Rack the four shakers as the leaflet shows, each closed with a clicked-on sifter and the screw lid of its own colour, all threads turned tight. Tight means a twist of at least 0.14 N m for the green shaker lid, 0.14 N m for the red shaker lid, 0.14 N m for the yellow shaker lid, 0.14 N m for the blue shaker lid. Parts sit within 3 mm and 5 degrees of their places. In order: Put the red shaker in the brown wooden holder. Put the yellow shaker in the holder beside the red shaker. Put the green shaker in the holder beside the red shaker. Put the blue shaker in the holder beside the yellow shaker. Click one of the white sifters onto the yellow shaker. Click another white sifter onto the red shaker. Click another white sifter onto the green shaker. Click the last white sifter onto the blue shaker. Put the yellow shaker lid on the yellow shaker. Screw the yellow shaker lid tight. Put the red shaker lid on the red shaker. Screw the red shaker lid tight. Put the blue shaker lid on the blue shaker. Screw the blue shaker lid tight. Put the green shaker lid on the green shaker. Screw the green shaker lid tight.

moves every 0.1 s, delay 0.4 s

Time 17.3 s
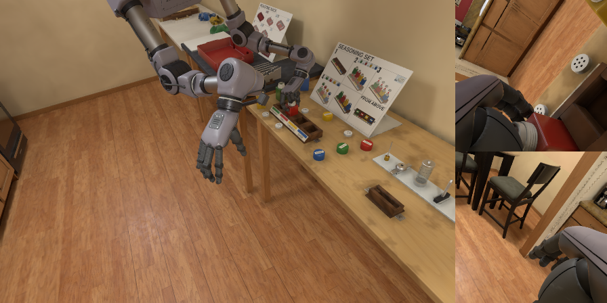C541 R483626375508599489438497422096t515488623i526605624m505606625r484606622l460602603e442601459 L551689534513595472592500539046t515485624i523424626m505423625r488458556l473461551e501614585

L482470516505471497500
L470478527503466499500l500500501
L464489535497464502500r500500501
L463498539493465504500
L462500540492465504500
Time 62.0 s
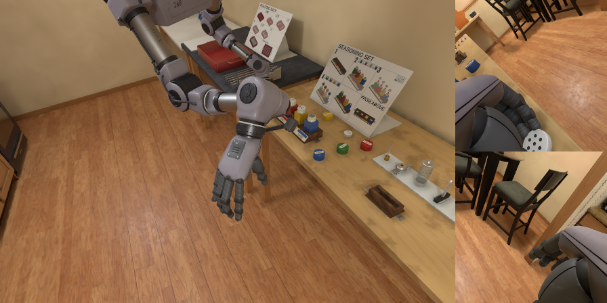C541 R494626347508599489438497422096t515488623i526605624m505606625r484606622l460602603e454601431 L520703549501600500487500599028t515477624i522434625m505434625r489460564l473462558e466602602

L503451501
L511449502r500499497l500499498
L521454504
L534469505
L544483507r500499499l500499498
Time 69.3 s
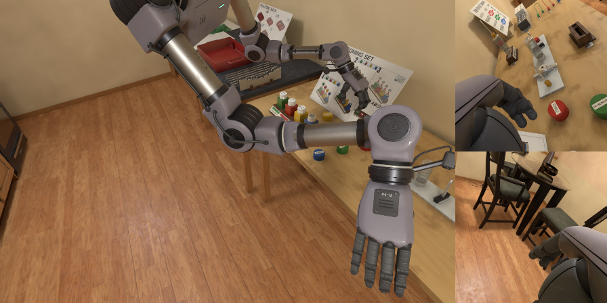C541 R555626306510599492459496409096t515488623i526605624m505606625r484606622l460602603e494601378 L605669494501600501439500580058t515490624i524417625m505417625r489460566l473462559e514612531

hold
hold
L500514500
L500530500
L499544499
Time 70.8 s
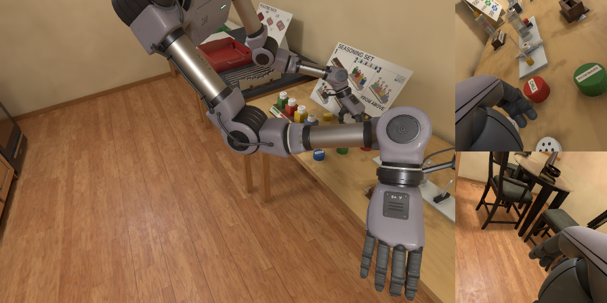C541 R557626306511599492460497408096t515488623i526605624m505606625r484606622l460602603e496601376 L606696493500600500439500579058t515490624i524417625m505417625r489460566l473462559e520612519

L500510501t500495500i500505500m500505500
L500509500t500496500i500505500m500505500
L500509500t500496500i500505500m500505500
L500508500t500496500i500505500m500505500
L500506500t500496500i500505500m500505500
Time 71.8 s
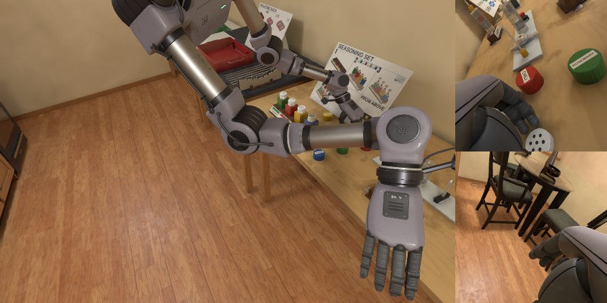C541 R557626306511599492460497408096t515488623i526605624m505606625r484606622l460602603e496601376 L606703493500600500439500579037t515480624i523428625m505429625r489460566l473462559e525611516

Lt501480495i499508498m500507497r500500498l500500498
Lt503467489i499513495m500512494r500500497
Lt504465488i499516495m500514494l500500497
L500498500i499517494m500516493r500500497
L500485500r500500497l500500498
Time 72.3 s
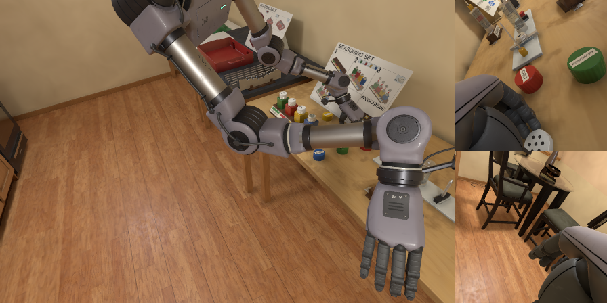C541 R557626306511599492460497408096t515488623i526605624m505606625r484606622l460602603e496601376 L606703493500600500439500579031t515479625i522433626m505434625r489460566l473462559e526611516

L499470500t504467488l500500498
L496456501500500495500r500500497l500500498
L491449502499500490500
L478452503498500486500r500499497l500499498
L466458504498500484500
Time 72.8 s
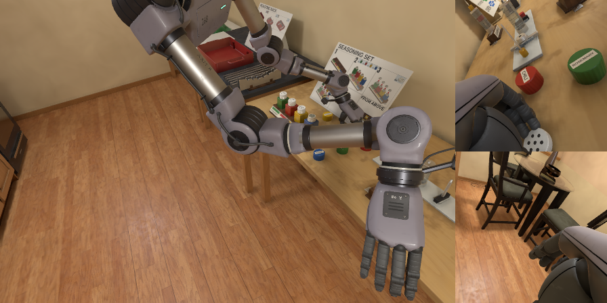C541 R557626306511599492460497408096t515488623i526605624m505606625r484606622l460602603e496601376 L606701493500600500439500579027t515476624i522433625m505434625r489460561l473462556e524611517

L454472505498500489500
L447483506499500497500r500499499l500499498
L446494507500500507500
L449500507501501514500
L455506506501501516500r500499499l500499499
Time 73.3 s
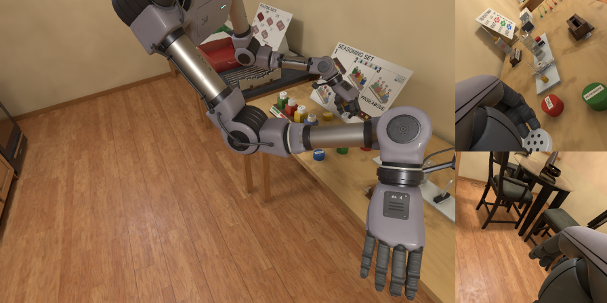C541 R557626306511599492460497408096t515488623i526605624m505606625r484606622l460602603e496601376 L599678494519598499440512579027t515476624i522433625m505434625r488459557l473462553e500614532

L463509505501500514500
L478508503
L492503501500500503500
hold
hold
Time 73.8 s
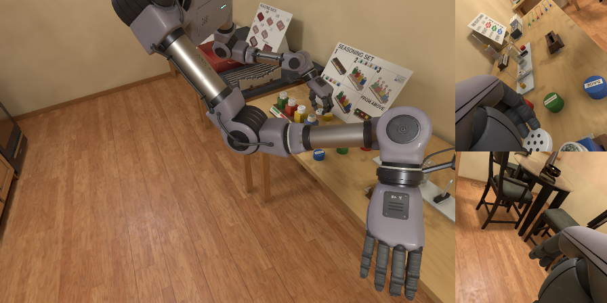C541 R557626306511599492460497408096t515488623i526605624m505606625r484606622l460602603e496601376 L572674498508600499439505579027t515476624i522433625m505434625r488458556l472461551e481609542

L501501500
L501503500
L501504499
L500505499
L500505500
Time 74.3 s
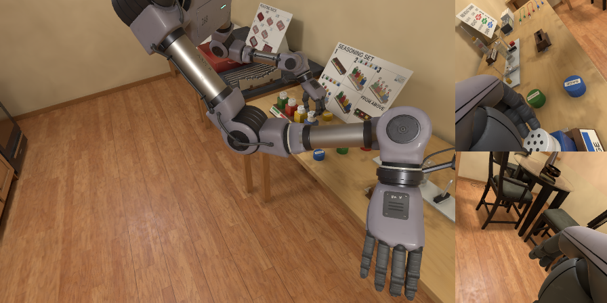C541 R557626306511599492460497408096t515488623i526605624m505606625r484606622l460602603e496601376 L566676498500600500439500579027t515476624i522433625m505434625r488457556l472460551e478608543

L500506501t505466488
L499507500
L499507500
L499508501
L499509501
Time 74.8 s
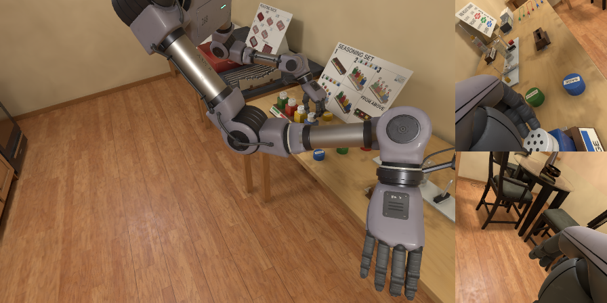C541 R557626306511599492460497408096t515488623i526605624m505606625r484606622l460602603e496601376 L566678498500600500439500579027t515476624i522433625m505434625r488457556l472460551e479609542

L498509501
Lt503466487
hold
hold
L498504501t501482496i499508498m500508498
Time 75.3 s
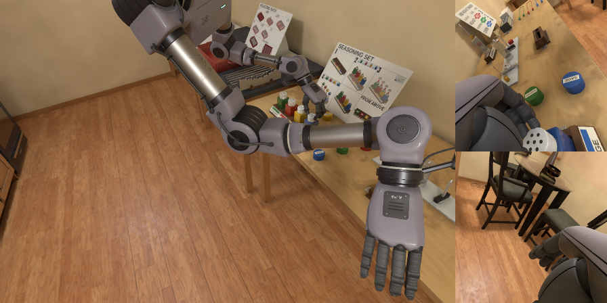C541 R557626306511599492460497408096t515488623i526605624m505606625r484606622l460602603e496601376 L567680498501600500439501579027t516476624i522434625m505435624r488457556l472460551e479609541

L499501501t501500500i500500501m500501500
L499500501i500499500m500499500
L499499500t501500500
Lt500500499i500500499
Lt500501500i500499500m500500499
Lt500505500i500495500m500496500r500500501
Lt500507500i501490500m500490500r500502505l500501504
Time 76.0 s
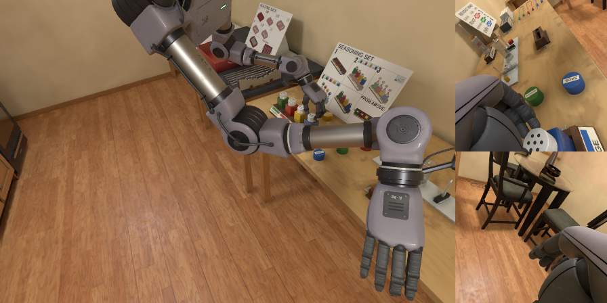C541 R557626306511599492460497408096t515488623i526605624m505606625r484606622l460602603e496601376 L567679498501600500439501579030t516478624i522432625m505433625r488457556l472460551e479609541

Lt500508500i501488500m500486501r500501505l501502506
Lt499508500i501488501m500487501r500501505l501502506
L504492504500492500500t499509500i501490500m500489500r500501505l500501504
L509480510500478500500m500494500r500501505l500500503
L517476520500464497500l500500502
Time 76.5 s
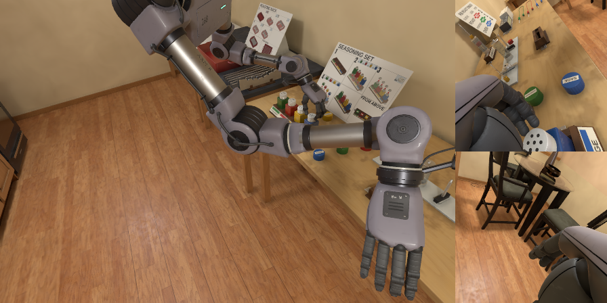C541 R557626306511599492460497408096t515488623i526605624m505606625r484606622l460602603e496601376 L566679498500600500439500579040t516483624i523427625m505428624r488458557l472460551e479609541

L525481529499454492500
L528490532498453488500
L526497530497456486500
L524501526497459485500
L525508527495456489500
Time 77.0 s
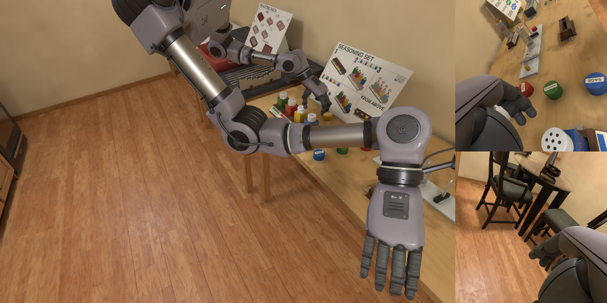C541 R557626306511599492460497408096t515488623i526605624m505606625r484606622l460602603e496601376 L570673503501600500419501558066t515494624i524413625m505413625r489460565l473462559e475608542

L528516529493451495500
L527528526492449504500
L522540520492450512500
L513545510494463515500
L506540503496479513500
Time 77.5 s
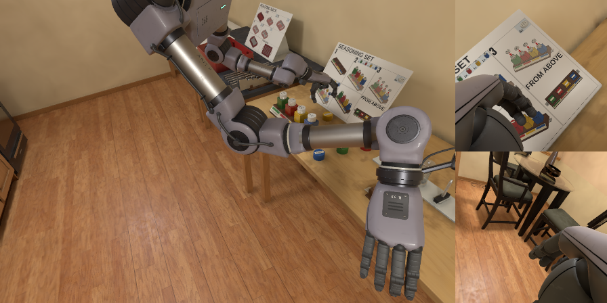C541 R557626306511599492460497408096t515488623i526605624m505606625r484606622l460602603e496601376 L584671518521598502404521482066t515494624i524412625m505413625r489460566l473462559e475611535

L500525500499491508500
L499509500
hold
hold
hold
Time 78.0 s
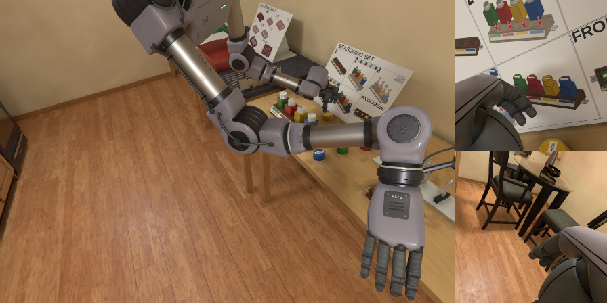C541 R557626306511599492460497408096t515488623i526605624m505606625r484606622l460602603e496601376 L593690527503600500438502422066t515494624i524412625m505413625r489460566l473462559e499617520

L501506500499500501500t500497500i500503500m500502500
L501512500t500494500i499506500m500505500
L501515500i499506500
L500514500t500495500i499506500m500505500
L500512500t500495500i499505500m500505500
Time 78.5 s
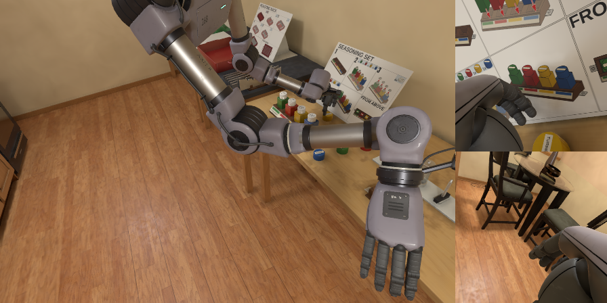C541 R557626306511599492460497408096t515488623i526605624m505606625r484606622l460602603e496601376 L592693527500600500440500420066t515494624i524412625m505413625r489460566l473462559e501617518

L500509500i500505500m500505500
L500506500t500496500i500504500m500505500
L500504500t500496500i500504500m500505500
Lt500496500i500504500m500505500
Lt500496500i500504500m500505500
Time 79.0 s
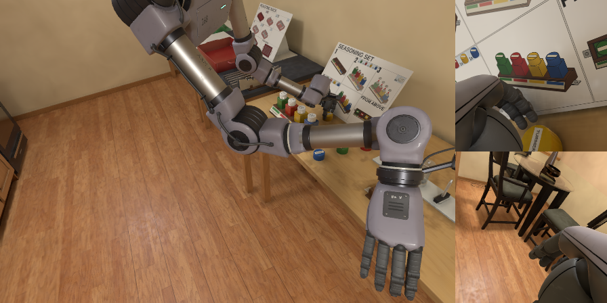C541 R557626306511599492460497408096t515488623i526605624m505606625r484606622l460602603e496601376 L593700527499600500440499420050t515486624i523421625m505421625r489460566l473462559e504617516

Lt500501500i500499500m500505500
Lt501495500i500501500m500501500
Lt501484497i500506499m500505498r500500498l500500499
Lt502473493i499512498m500510496r500500497l500500497
L500498500500499500500t502472492i499514497m500513495
L500486500500493500500t502472492i499516497m500515495r500500497
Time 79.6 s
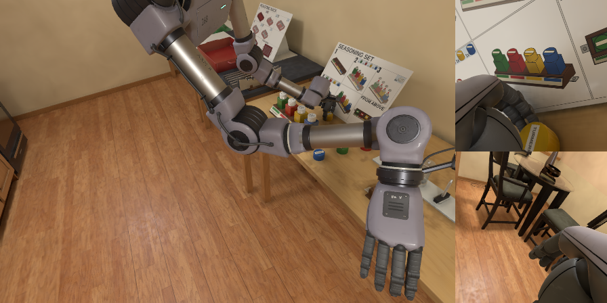C541 R557626306511599492460497408096t515488623i526605624m505606625r484606622l460602603e496601376 L593701527500600499440499420041t515483624i523426625m505428625r489460566l473462559e505617516

L500472500500486499500r500500497l500500498
L499458499500478495500l500500498
L495450499501472491500t504472492r500499497l500500498
L485450496500468486500l500499498
L475455493499467484500
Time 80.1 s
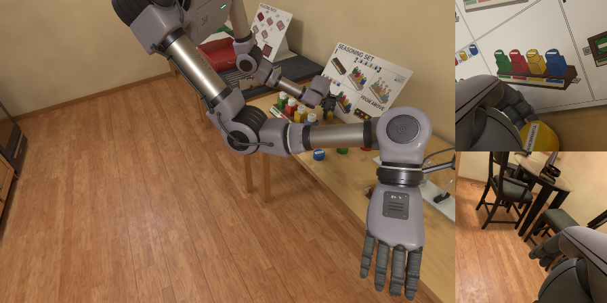C541 R557626306511599492460497408096t515488623i526605624m505606625r484606622l460602603e496601376 L593699527500600499443499418037t514479624i523427625m505428625r489460562l473462556e504617516

L462466490497466489500r500499498l500499498
L454479487495467496500
L452491485494469506500
L452498485493472514500r500499499l500499499
L459504487494481516500
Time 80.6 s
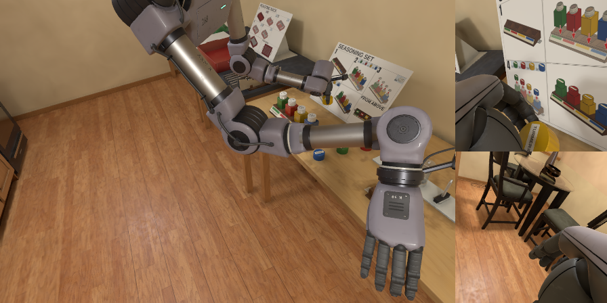C541 R557626306511599492460497408096t515488623i526605624m505606625r484606622l460602603e496601376 L588675525518598502488504401037t514480624i523427625m505428625r488459558l473461553e496618515

L466509490496490514500
L480509494499496509500
L493505498
L500502500
hold
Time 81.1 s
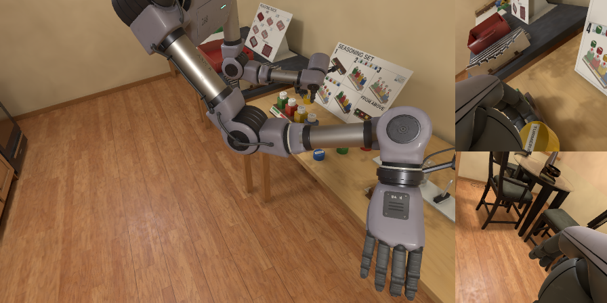C541 R557626306511599492460497408096t515488623i526605624m505606625r484606622l460602603e496601376 L564670518508600500537497407037t515480624i523427625m505428625r488457556l472460551e490618509

hold
hold
L500501499
L500502498
L500503498
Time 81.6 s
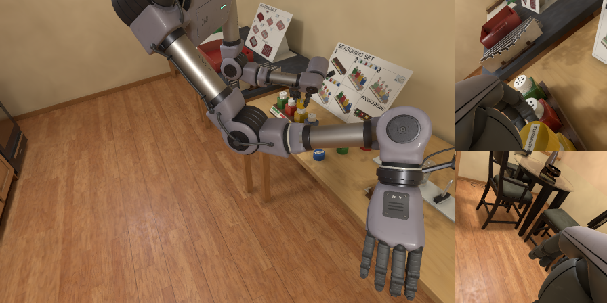C541 R557626306511599492460497408096t515488623i526605624m505606625r484606622l460602603e496601376 L559673517500600500541500409037t515480624i523427625m505428625r488457556l472460551e489618508

L500503499
L500504500
L500504500
L500503500
hold
hold
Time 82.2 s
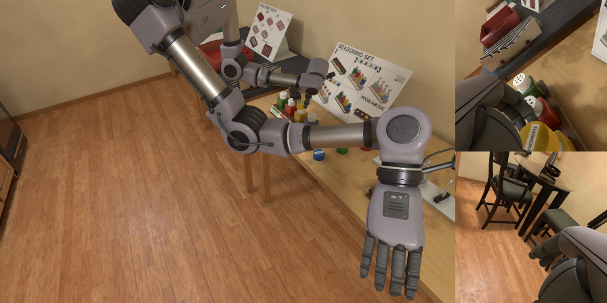C541 R557626306511599492460497408096t515488623i526605624m505606625r484606622l460602603e496601376 L559674516500600500541500409037t515480624i523427625m505428625r488457556l472460551e489618507

hold
L500505500
L500509500
L500509500
L500506500500501500500
L500503500500506500500
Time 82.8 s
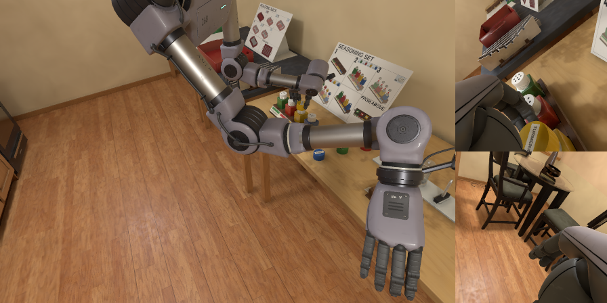C541 R557626306511599492460497408096t515488623i526605624m505606625r484606622l460602603e496601376 L559675516500600500541500409037t515480624i523427625m505428625r488457556l472460551e490618507

L500501500500513500500
L499501499499523500500
L500501500499534500500
L500501500500545499500
L500501500500553499500
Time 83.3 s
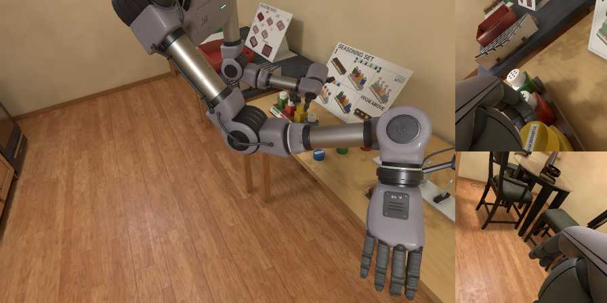C541 R557626306511599492460497408096t515488623i526605624m505606625r484606622l460602603e496601376 L559679516500600500538500407037t515480624i523427625m505428625r488457556l472460551e489618506

L499501500500556499500
L500501500499558499500
L500501500499557499500
L500501500499558499500
L500501500499557499500
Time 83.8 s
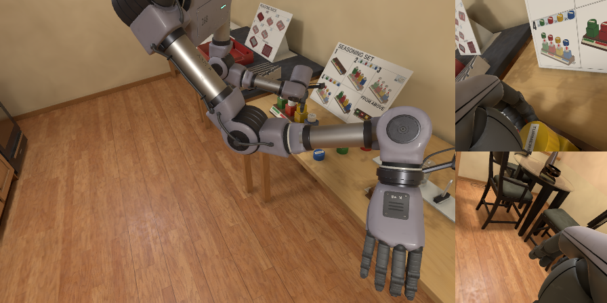C541 R557626306511599492460497408096t515488623i526605624m505606625r484606622l460602603e496601376 L559679516499600499474499404037t515480624i523427625m505428625r488457556l472460551e474616509

L500501500499557499500
L500501500499557499500
L500501500499556500500
L500501500499554500500
L500501500498553500500
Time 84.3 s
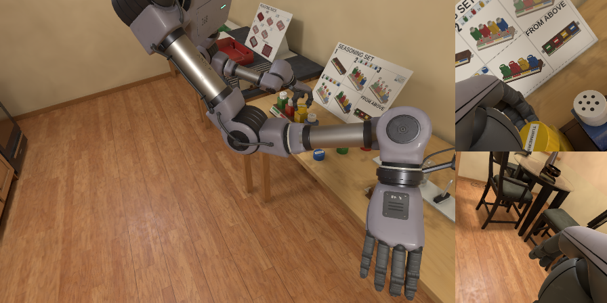C541 R557626306511599492460497408096t515488623i526605624m505606625r484606622l460602603e496601376 L559679516499600500404499473037t515480624i523427625m505428625r488457556l472460551e460608530

L500501500498552501500
L500501500499555501500
L499501499499555501500
L499501499499556501500
L500501500499558501500
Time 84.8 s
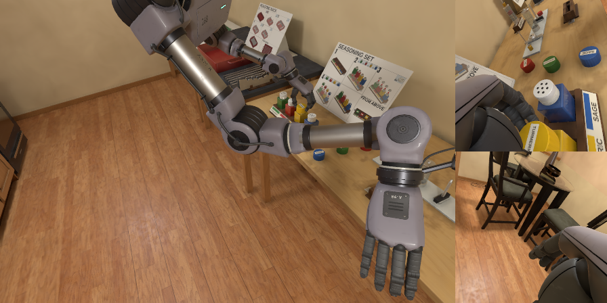C541 R557626306511599492460497408096t515488623i526605624m505606625r484606622l460602603e496601376 L559679516500600500424500565037t515480624i523427625m505429625r488457556l472460551e472598557

L500501500499558501500
L499501500500557501500t501472492m500513496
L499501500500557501500
L500501500500551501500
L500501499501543501500
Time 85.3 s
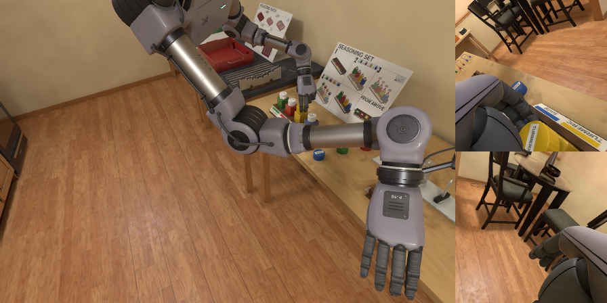C541 R557626306511599492460497408096t515488623i526605624m505606625r484606622l460602603e496601376 L559679516501600500514500599037t515480624i523427625m505429625r488457556l472460551e495597561

L500500499501528501500
L500500499501513501500
hold
hold
Lt503474493
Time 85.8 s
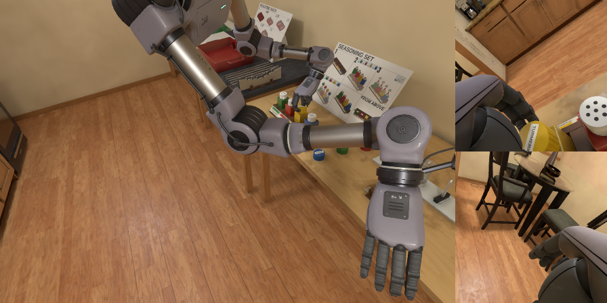C541 R557626306511599492460497408096t515488623i526605624m505606625r484606622l460602603e496601376 L559679516501600498588500548037t514480624i523427625m505428625r488457556l472460551e507610539

L500501500500499500500t501487498i500507499m500506499
L500501500500498500500t499500500i500500501m500500501
L500501500500495500500t500501500i500499500m500499500
L500501499500492500500
L500501500500486500500t500500499i500499499m500499499
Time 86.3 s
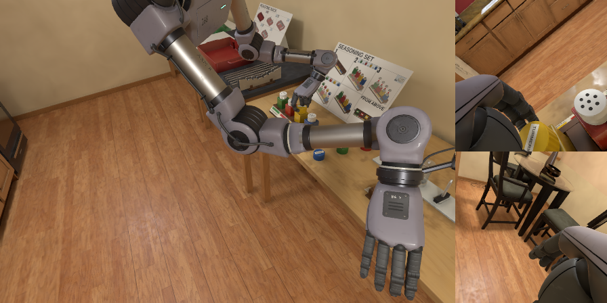C541 R557626306511599492460497408096t515488623i526605624m505606625r484606622l460602603e496601376 L559679516500600499593500538037t514480624i523427625m505428625r488457556l472460551e508611535

L500500500500478500500t500501500i500499500m500499500
L500500501500463500500t500505500i501495500m500495500r500500501l500500501
L499500501500450500500t501506500i501494500m500494500r500502505l500501504
L499499501499443501500t501504500i500496500r500501505l500501504
L500499500499442500500t501501500i500499500r500501505l500501505
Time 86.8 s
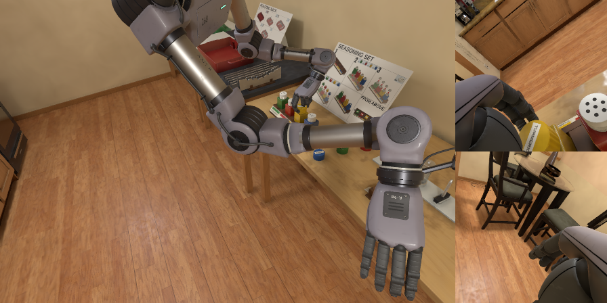C541 R557626306511599492460497408096t515488623i526605624m505606625r484606622l460602603e496601376 L559680516500600499585500552042t514482624i523425625m505426625r488457556l472460551e507610539

L500499500499440500500t501499500r500501505l500501504
L499500499499441500500l500501504
L500500499499441499500r500501503
L500499499500442499500
L500499500500444499500
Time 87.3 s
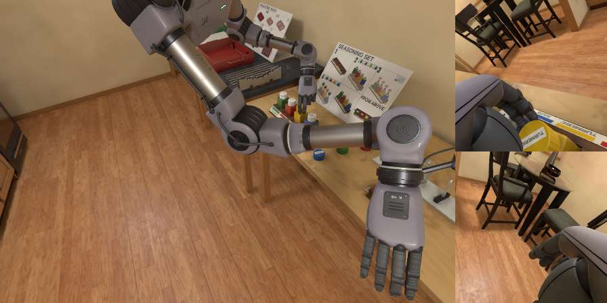C541 R557626306511599492460497408096t515488623i526605624m505606625r484606622l460602603e496601376 L559680516499600501510499599052t515487624i524420625m505420625r488459562l473461556e497599559

L500499500500447498500
L500500500501446499500
L499500499501445499500
L501500499501443499500
L500500500501441499500
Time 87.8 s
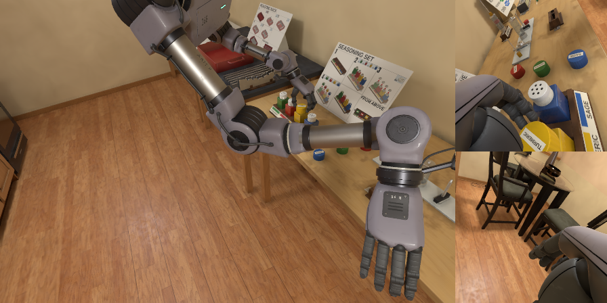C541 R557626306511599492460497408096t515488623i526605624m505606625r484606622l460602603e496601376 L559679516498600499420499560052t515487624i523420625m505420625r489460566l473462559e474597558

L500500500502440500500
L500500500502441500500
L501500500502440500500
L500499500501440501500
L500499500501441501500
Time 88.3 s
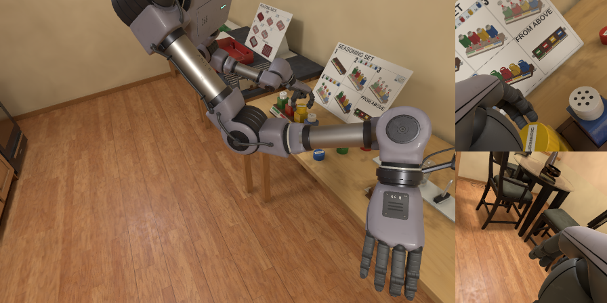C541 R557626306511599492460497408096t515488623i526605624m505606625r484606622l460602603e496601376 L559680516499600498406498465052t515487624i523420625m505420625r489460566l473462559e460607531

L500499500502442501500
L500499500502448502500
L500499500501456502500
L499499500501471501500
L499499500501487501500
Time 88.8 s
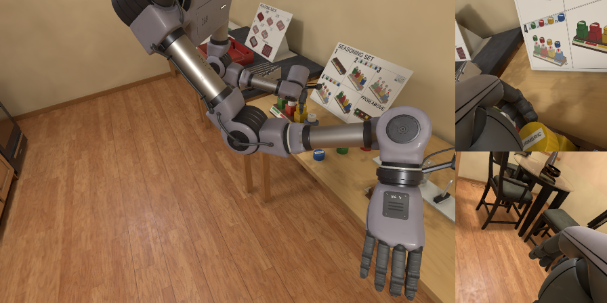C541 R557626306511599492460497408096t515488623i526605624m505606625r484606622l460602603e496601376 L559680517501600498484498401052t515487624i523420625m505420625r489460566l473462560e473616510

hold
hold
hold
Lt500496500i500504500m500504500
L500500500500502500500t500495500i500505500m500505500
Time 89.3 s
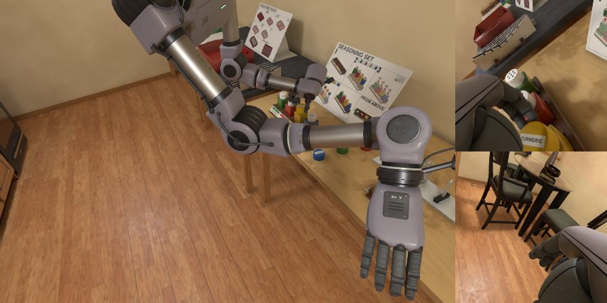C541 R557626306511599492460497408096t515488623i526605624m505606625r484606622l460602603e496601376 L558679516500600500538500407052t515487624i523420625m505420625r489460566l473462559e489618507

L500500500500503500500i500505500m500505500
L500500500499505500500t500496500i500505500m500505500
L500500500500508500500i500505500m500505500
L500500501500512500500t500501500i500501500m500502500
L500501500500521500500t500490499i500504499m500504499r500500499l500500499
L500501500500532500500t501479496i499509498m500508497r500500497l500500497
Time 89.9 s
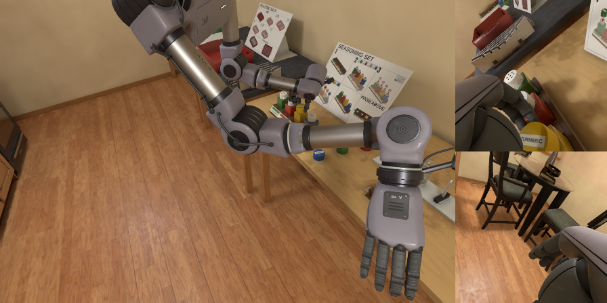C541 R557626306511599492460497408096t515488623i526605624m505606625r484606622l460602603e496601376 L559679516500600500535500406043t515483624i523424625m505425625r489460566l473462560e489618507

L500501500500543499500t502471492i499513497m500512495
L500501500500551499500i499513497r500500497
L500500501500556499500t502472492i499515496m500514495r500500497l500500498
L500500501499558499500l500500498
L500500500499558499500i499515497m500514496r500500497l500500498
